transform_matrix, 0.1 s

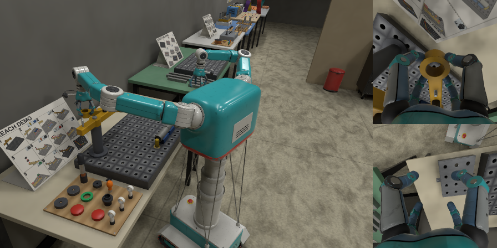R 395 -314 180, 0 0 -100, 54 84 1, 80, tips 0 -47 123, 47 0 123, 0 47 123, -47 0 123. L 591 422 166, 0 0 -100, 94 34 0, 48, tips 0 33 123, 33 0 123, 0 -29 123, -29 0 122. Base. Camera -593 1094 868, 52 -69 -50, -77 -63 7
right matrix: -0.841 0.542 0.004 0.395 0.542 0.841 0.005 -0.314 -0.001 0.006 -1.000 0.180; gripper: 0.080; thumb: 0.000 -0.047 0.123; index: 0.047 0.000 0.123; middle: 0.000 0.047 0.123; ring: -0.047 0.000 0.123
left matrix: -0.344 0.939 0.004 0.591 0.939 0.344 0.001 0.422 0.000 0.004 -1.000 0.166; gripper: 0.048; thumb: 0.000 0.033 0.123; index: 0.033 0.000 0.123; middle: 0.000 -0.029 0.123; ring: -0.029 0.000 0.122
base: 0.000 0.000 0.000

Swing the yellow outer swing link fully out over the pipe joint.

right matrix: -0.841 0.542 0.004 0.395 0.542 0.841 0.006 -0.315 -0.001 0.007 -1.000 0.180
left matrix: -0.201 0.980 0.003 0.597 0.980 0.201 0.000 0.401 0.000 0.003 -1.000 0.166; gripper: 0.034; thumb: 0.000 0.021 0.120; index: 0.013 0.000 0.117; middle: 0.000 -0.013 0.118; ring: -0.014 0.000 0.118
